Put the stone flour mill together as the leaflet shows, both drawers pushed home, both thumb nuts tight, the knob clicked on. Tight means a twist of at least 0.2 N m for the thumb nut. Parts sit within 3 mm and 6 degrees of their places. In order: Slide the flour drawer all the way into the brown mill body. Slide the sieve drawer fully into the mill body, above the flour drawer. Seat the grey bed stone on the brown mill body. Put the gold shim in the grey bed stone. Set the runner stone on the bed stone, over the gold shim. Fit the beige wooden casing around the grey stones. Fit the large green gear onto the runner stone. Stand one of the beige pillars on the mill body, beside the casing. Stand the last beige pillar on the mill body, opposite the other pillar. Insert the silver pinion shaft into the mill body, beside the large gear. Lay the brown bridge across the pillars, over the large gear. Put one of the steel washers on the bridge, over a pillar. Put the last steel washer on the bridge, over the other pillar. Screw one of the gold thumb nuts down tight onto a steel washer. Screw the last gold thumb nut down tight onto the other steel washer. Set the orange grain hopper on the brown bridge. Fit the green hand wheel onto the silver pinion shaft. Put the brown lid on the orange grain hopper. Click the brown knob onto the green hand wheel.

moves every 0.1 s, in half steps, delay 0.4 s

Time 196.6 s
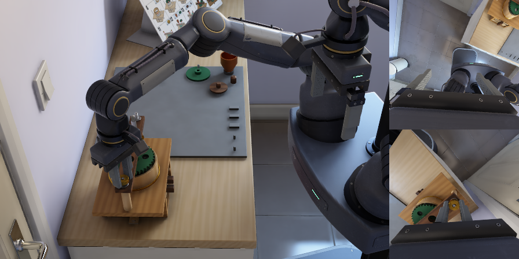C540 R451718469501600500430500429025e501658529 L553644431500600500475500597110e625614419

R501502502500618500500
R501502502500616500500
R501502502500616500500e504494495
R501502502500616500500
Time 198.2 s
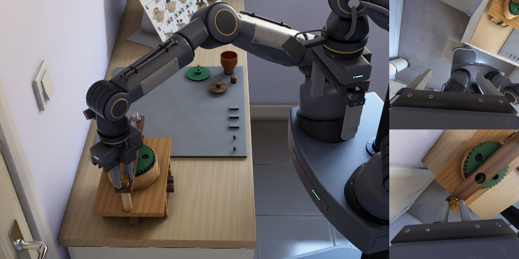C540 R451719468501600500574499567025e506650523 L553644431500600500475500597110e625614419

R501502504502570501500
hold
R501502504500506500500
hold
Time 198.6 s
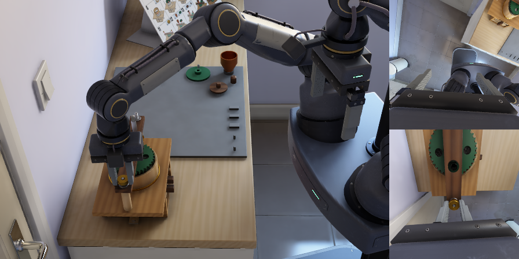C540 R451719468501600500600499503025e508649521 L553644431500600500475500597110e625614419

R501498502
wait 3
R501498502500500500510
R501498502500500500509
hold
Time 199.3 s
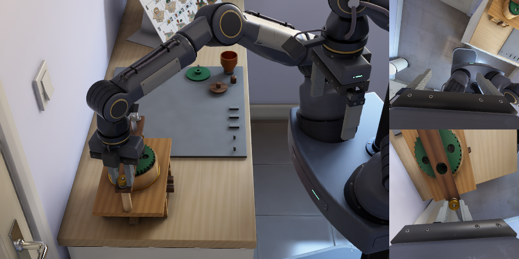C540 R451719468501600500596499472025e509648520 L553644431500600500475500597110e625614419

hold
R501498502500496500500
R503500503500464500500
R503502503500422500500
R501502502500394500500
R501500502500386500500
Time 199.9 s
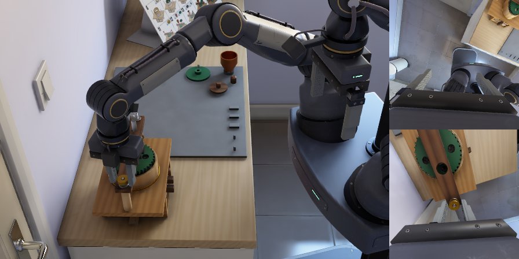C540 R451719468501600500596499473034e509648520 L553643431500600500475500597110e625614419

R501498502498386499500
R503498503498384499500
R503498503500386500500e488514513
R502498501500386500500
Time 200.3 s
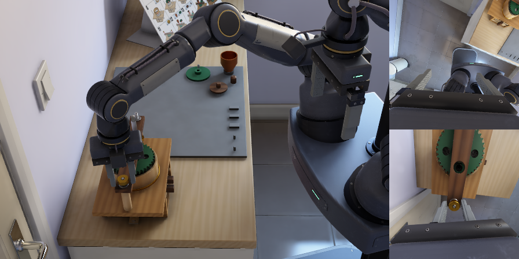C540 R451719468501600500596499527034e508649521 L553644431500600500475500597110e625614419

R502500501498386499500
R501500502498386499500
R503500503500384500500
R501498502500384500500
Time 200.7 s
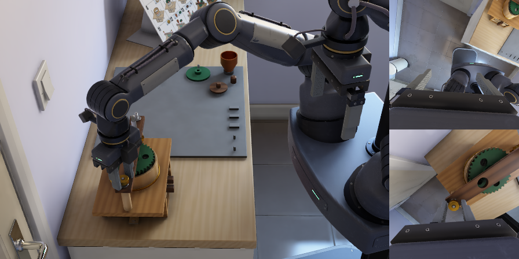C540 R451719469501600500547499588034e506650523 L553644431500600500475500597110e625614419

R502498501500384500500
R502498501498386499500
R502498501500384500500e493514508
R501498502500386500500
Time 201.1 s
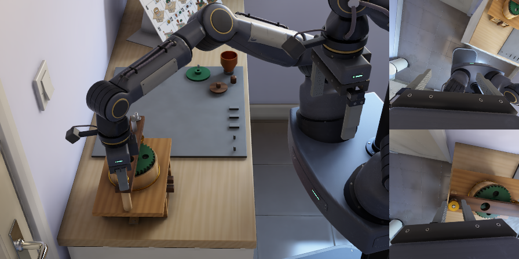C540 R451719469501600500470500595034e505652525 L553643431500600500475500597110e625614419

R501500502500386500500
R501500502498384499500
R502498501498388499500
R502498501498386501500e491512508
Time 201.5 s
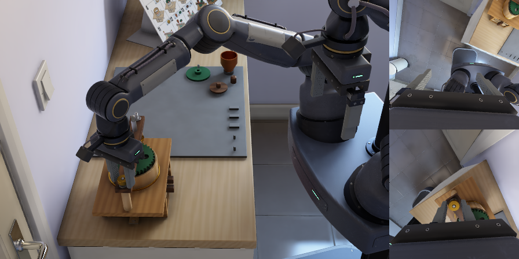C540 R451719468501600500410500544034e503654526 L553643431500600500475500597110e625614419

R502498501499386502500
R503500503500384500500
R503498503500384500500
R501498502500388500500
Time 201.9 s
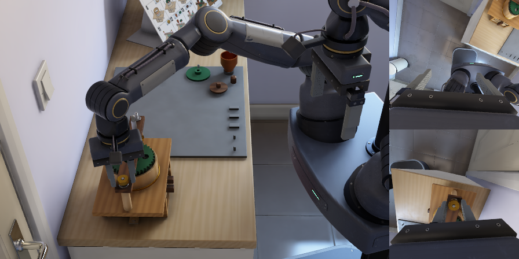C540 R451719468501600500406501466034e502656528 L553644431500600500475500597110e625614419

R502498501498386499500e493514504
R502498501498390499500
R501500502500424500500
R501498502499464502500
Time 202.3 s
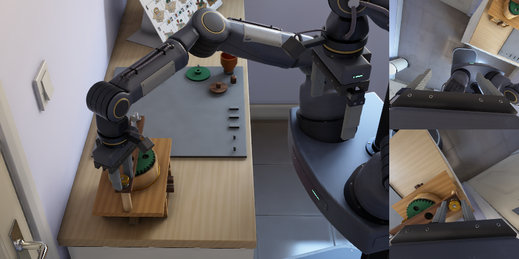C540 R451719469501600500451501413034e501658529 L553644431500600500475500597110e625614419

R502498501
R501498502500500500466
hold
hold
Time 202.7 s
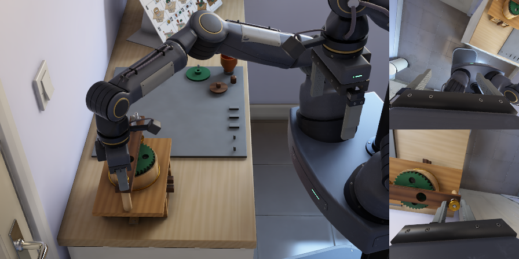C540 R451719469501600500520500402034e500660530 L553644431500600500475500597110e625614419

hold
R501498502500504500500
R501498502500536500500
R501498502500578500500
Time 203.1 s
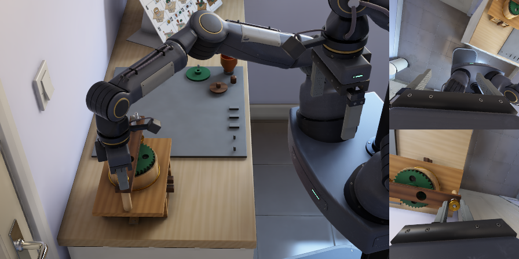C540 R451719468501600500524500403025e500660530 L553644431500600500475500597110e625614419

R501498502500606500500e502496499
R501498502502616501500
R501498502502614501500
R501498502502616501500
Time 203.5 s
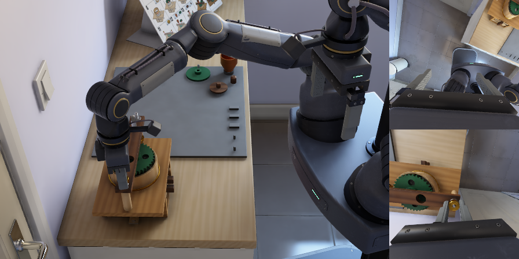C540 R451719468501600500508500400025e500660529 L553644431500600500475500597110e625614419

R501498502502614501500
R501498502502616501500e506496495
R501498502500612500500
R501498502500612500500
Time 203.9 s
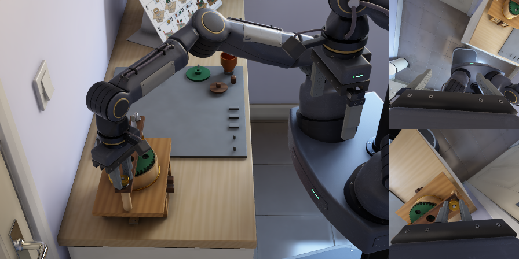C540 R451719468501600500442500419025e501658529 L553644431500600500475500597110e625614419

R501498502502614501500
R501498502502616501500
R501498502500614500500
R501498502500612500500e504496495
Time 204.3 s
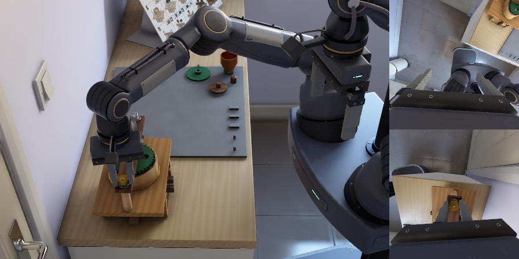C540 R451719468501600500400501495025e502656528 L553644431500600500475500597110e625614419

R501498502500616500500
R501498502500616500500
R501498502502616501500
R501498502502614501500
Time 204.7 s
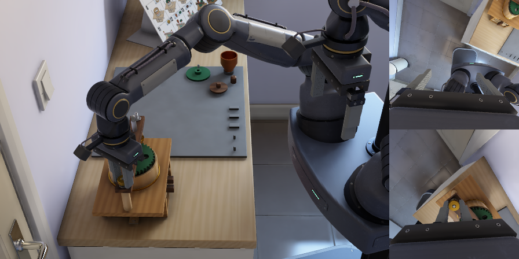C540 R451719468501600500420500561025e504654526 L553644431500600500475500597110e625614419

R501498502502614501500
R501498502502612501500e505496491
R501498502502612501500
R501498504500616500500
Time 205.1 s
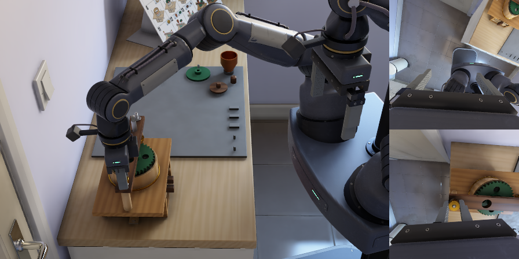C540 R451719468501600500500500600025e505652525 L553644431500600500475500597110e625614419

R501498504502616501500
R501498504502616501500
R501498504502616501500
R501498502502612501500e505498491
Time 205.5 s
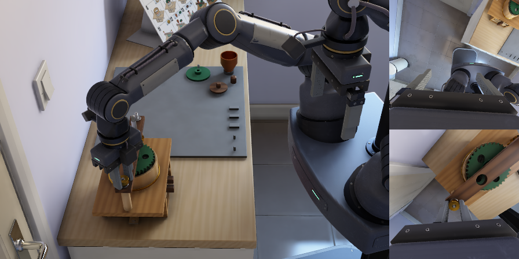C540 R451719468501600500564499577025e506651523 L553644431500600500475500597110e625614419

R501498502502578501500
R501498502500536500500
hold
hold
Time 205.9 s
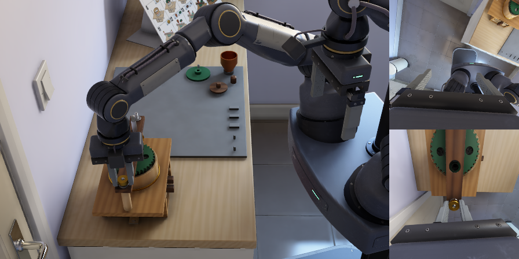C540 R451719468501600500600499506025e508648521 L553644431500600500475500597110e625614419

R501498504500500500510
hold
hold
hold
hold
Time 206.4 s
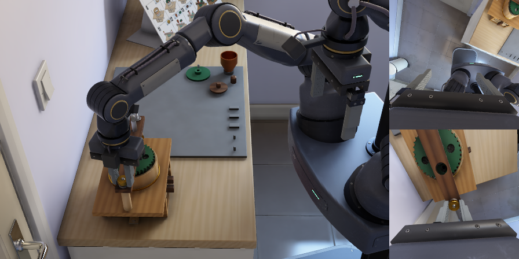C540 R451719468501600500596499472025e509648520 L553644431500600500475500597110e625614419

hold
R504498501500484500500
R504500501500442500500
R502500501500404500500
R502498501498390499500
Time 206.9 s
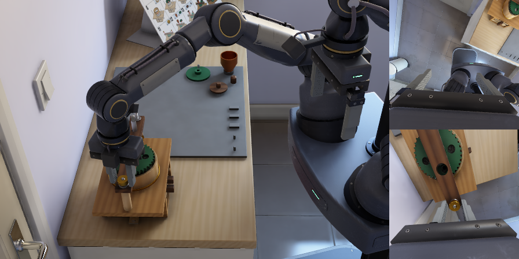C540 R451719469501600500596499472035e509648520 L553644431500600500475500597110e625614419

R502498501498388499500
R501498502498384501500
R501500502500386500500
R501498502500386500500
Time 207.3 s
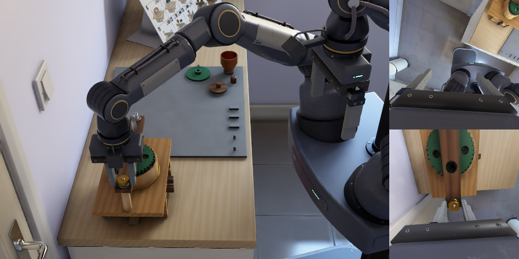C540 R451720469501600500600499508035e508649521 L553644431500600500475500597110e625614419

R504498501500388500500e488514511
R503498503500386500500
R501500502498386499500
R502500501498388499500
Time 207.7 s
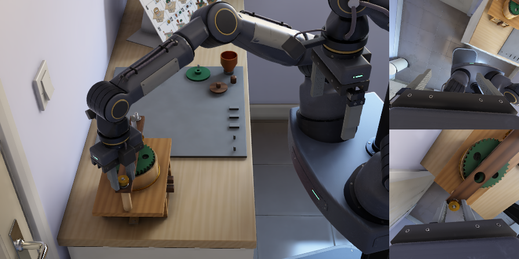C540 R451719469501600500563500577035e506650523 L553644431500600500475500597110e625614419

R501498502500386500500
R501498502500384500500
R501498502500384500500
R502498501498386499500e493514508
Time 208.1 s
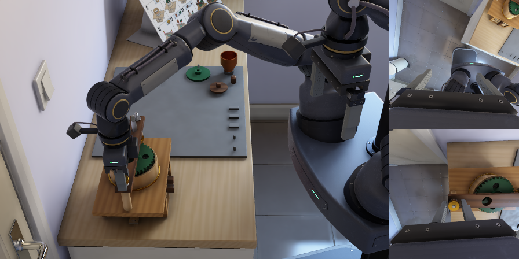C540 R451719469501600500489500599035e505652525 L553644431500600500475500597110e625614419

R502498501500388500500
R501500502499388502500
R502498501499384502500
R503498503498388499500e491514508
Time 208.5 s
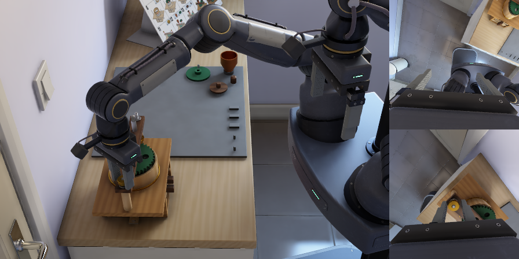C540 R451719469501600500427501568035e503654526 L553644431500600500475500597110e625614419

R501498502500388500500
R501500502500386500500
R502498501500384500500
R502498501500384500500
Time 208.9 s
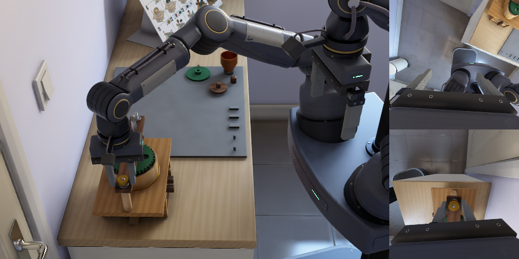C540 R451719468500600500401500484035e502656528 L553644431500600500475500597110e625614419

R502498501498384499500e492514506
R501498502498386499500
R501500502500404500500
R503500503500442500500
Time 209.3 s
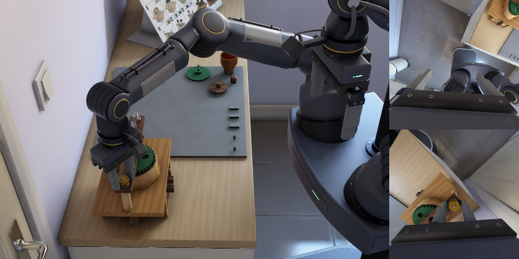C540 R451719469500600500442501419035e501658529 L553643431500600500475500597110e625614419

R504498501
hold
R502498501499500502465
hold
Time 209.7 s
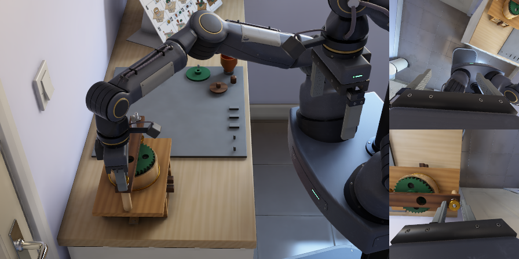C540 R451719469501600500508500400035e500660530 L553644431500600500475500597110e625614419

hold
hold
hold
hold
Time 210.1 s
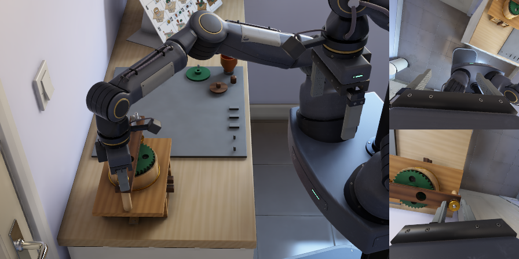C540 R451719469501600500524500403035e500660530 L553644431500600500475500597110e625614419

R501498502500518500500
R501498502500558500500
R501498502500596500500
R501498502500610500500e502498494
R501498502500614500500
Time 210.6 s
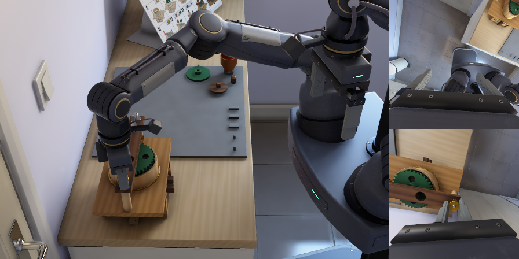C540 R451719468500600500524500403025e500660530 L553644431500600500475500597110e625614419

R501498502500616500500
R501498502502616501500
R501498502502616501500
R501498502502616501500e504496495
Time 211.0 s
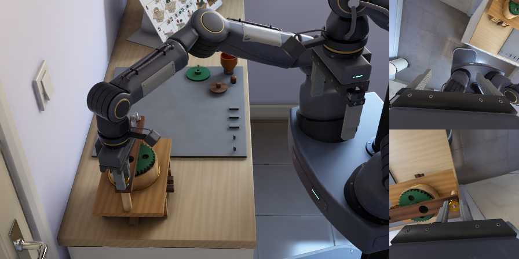C540 R451719468500600500479500402025e501659529 L553644431500600500475500597110e625614419

R501498502500616500500
R501498502500614500500
R501498502500612500500
R501498502500616500500
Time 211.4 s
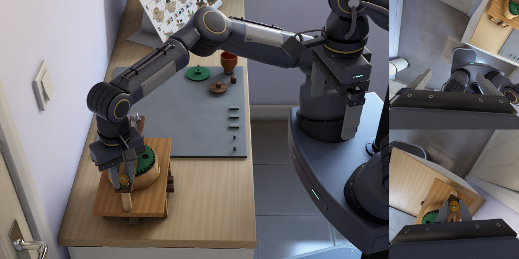C540 R451720468500600500410500456025e502657528 L553644431500600500475500597110e625614419

R501498502500616500500
R501498502500616500500
R501498502500614500500e504496493
R501498502502612499500
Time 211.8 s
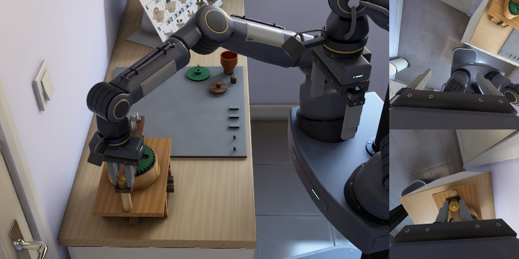C540 R451720468500600500403500524025e503655527 L553644431500600500475500597110e625614419

R501498502502612499500
R501498502500616500500
R501498502499616502500
R501498502502612501500
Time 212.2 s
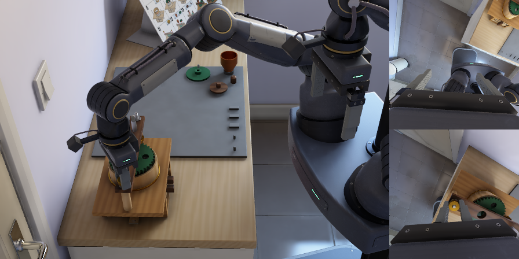C540 R451720468500600500461500592025e504653526 L553644431500600500475500597110e625614419

R501498502502614501500e504496493
R501498502502614501500
R501498502502614501500
R501498502502614501500
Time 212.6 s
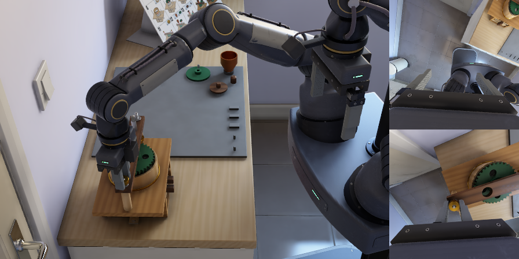C540 R451720468501600500529500596025e506651524 L553644431500600500475500597110e625614419

R501498502500616500500
R501498502500598500500
R501498502500558500500
hold
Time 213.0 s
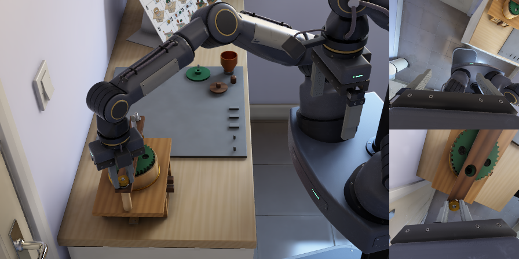C540 R451720468501600500589499546025e507650522 L553644431500600500475500597110e625614419

hold
R501498502500500500510
hold
hold
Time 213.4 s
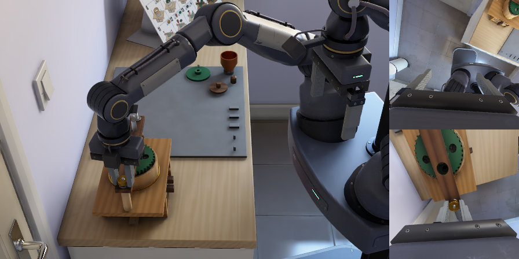C540 R451720468501600500597499475025e509648520 L553644431500600500475500597110e625614419

hold
hold
hold
R502500501500498500500
R502498501500464500500
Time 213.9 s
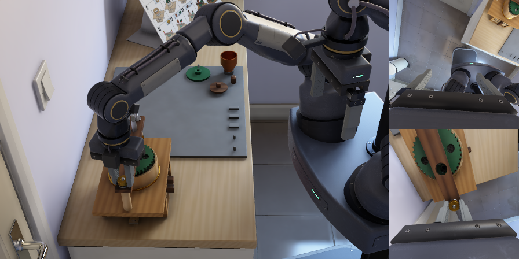C540 R451720468501600500596499472025e509648520 L553644431500600500475500597110e625614419

R502498501500420500500
R503498503500392500500e490512514
R503500503500388500500
R501500502498386499500
R501498502498386499500
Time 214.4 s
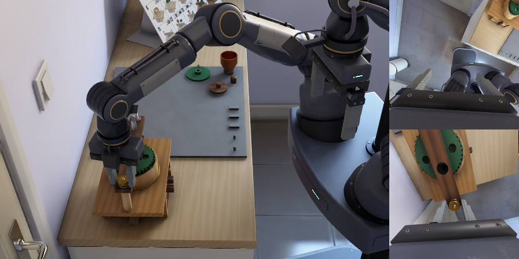C540 R451720468501600500598499480035e509648520 L553644431500600500475500597110e625614419

R501498502500386500500
R504498501499384502500
R502500501498388499500e488516511
R501498502498386499500
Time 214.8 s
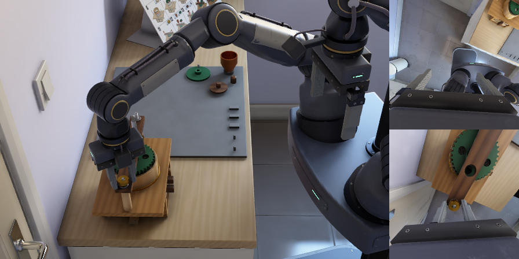C540 R451720469501600500584499555035e507650522 L553644431500600500475500597110e625614419

R501498502500384500500
R504498501500384500500
R502500501500386500500
R501500502500388500500
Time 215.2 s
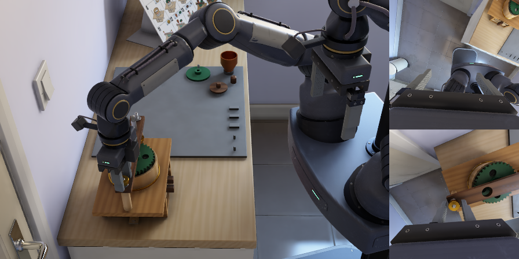C540 R451720468500600500529500596035e505652524 L553644431500600500475500597110e625614419

R501498502498388499500
R501498502498386499500e491514510
R501498502500386500500
R502500501500386500500
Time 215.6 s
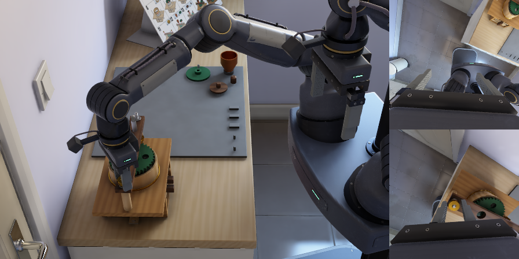C540 R451720469501600500442500581035e504654526 L553644431500600500475500597110e625614419

R502498501500388500500
R502498501498384501500
R501498502498384501500e491514510
R501498502500386500500
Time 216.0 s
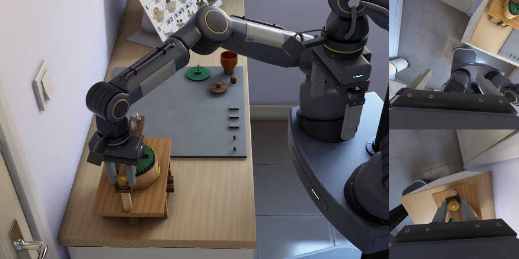C540 R451720469501600500401501514035e502656527 L553643431500600500475500597110e625614419

R501498502500386500500
R502498501500388500500
R504500501498388499500
R504500501498388499500
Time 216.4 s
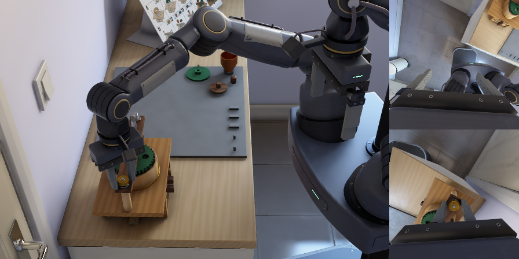C540 R451720469500600500421500439035e501657529 L553644431500600500475500597110e625614419

R501498502500422500500
R501498502500464500500
hold
R501498502500500500466
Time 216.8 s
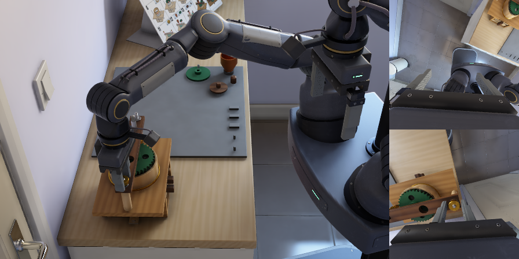C540 R451720468501600500489500401035e500659529 L553644431500600500475500597110e625614419

R502498501
hold
hold
hold
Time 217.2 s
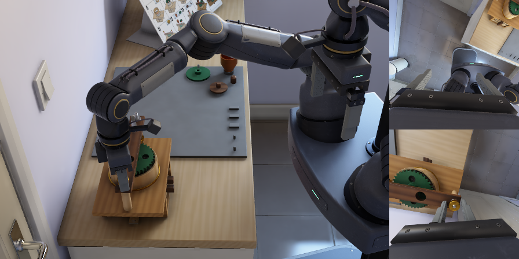C540 R451720469501600500524500403035e500660530 L553644431500600500475500597110e625614419

hold
R501498502499504502500
R501498502499536502500e497504503
R501498502500578500500
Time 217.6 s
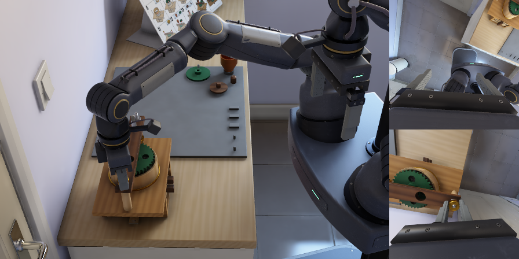C540 R451720468501600500524500403025e500660529 L553644431500600500475500597110e625614419

R501498502500608500500
R501498502500612500500
R501498502500614500500
R501498502502612501500
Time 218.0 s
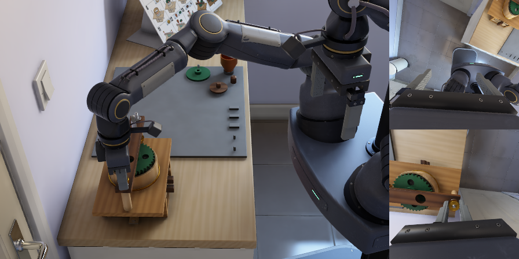C540 R451720468500600500508500400025e500660530 L553644431500600500475500597110e625614419

R501498502502614501500e502496492
R501498502502614499500
R501498502501614498500
R501498502500614500500
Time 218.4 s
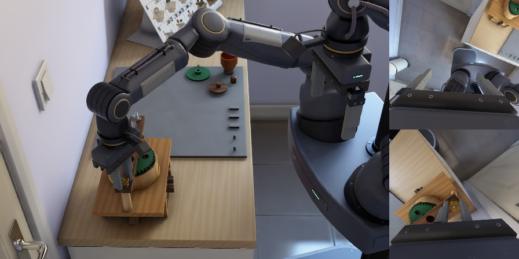C540 R451720468501600500442500419025e501658529 L553644431500600500475500597110e625614419

R501498502500616500500
R501498502502612501500
R501498502502614501500e504498493
R501498502500612500500
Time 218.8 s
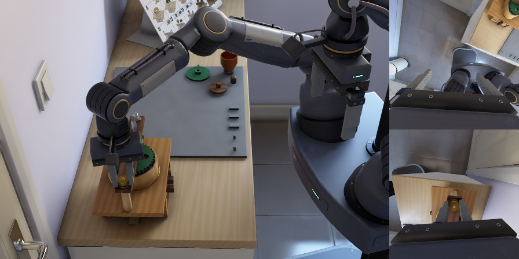C540 R451720468501600500400501496025e502657528 L553644431500600500475500597110e625614419

R501498502500616500500
R501498502500616500500
R501498502500618500500
R501498502500614500500
